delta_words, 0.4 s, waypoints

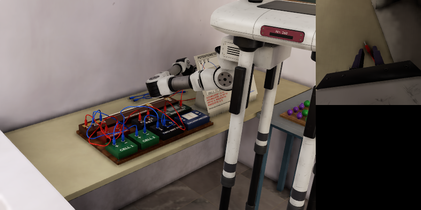R 275 824 2022, 55 75 37, 57 -1 -82, 27. Base. Camera 1676, 1 42 91, 100 -3 0

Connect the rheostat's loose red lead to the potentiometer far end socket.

R right 10 down 38 away 11 ccw 8 B500500500
